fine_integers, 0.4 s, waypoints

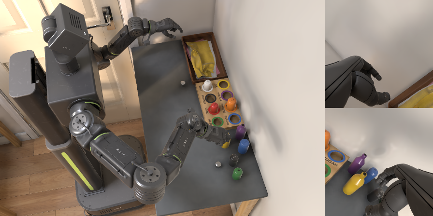R 529 -270 132, 9 -1 -100, 97 -24 9, 48, tips 13 9 104, 20 69 105, 6 69 105, -8 34 56, -18 33 50. L 507 266 197, 62 -2 -79, -79 3 -62, 17, tips 12 -19 105, 13 -61 106, 5 -36 62, -8 -34 55, -18 -33 50. Base. Camera 257 -789 1311, 7 52 -85, 97 -23 -6
52852,-27046,13185,24143,18981,1013,4757,1286,895,10423,2038,6903,10494,556,6922,10522,-823,3363,5568,-1761,3271,5015,50729,26636,19699,-18053,18797,-6459,1729,1234,-1857,10494,1258,-6061,10558,547,-3631,6241,-838,-3400,5531,-1808,-3279,4953,0,0,0

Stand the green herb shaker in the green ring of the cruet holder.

55760,-35520,12116,24048,19340,714,4762,1291,904,10425,2035,6828,10494,551,6896,10517,-827,3362,5556,-1739,3264,5020,50749,26665,19669,-18059,18781,-6432,1740,1247,-1904,10496,1229,-6156,10613,552,-3626,6142,-850,-3379,5471,-1813,-3281,4908,14,-14,-2
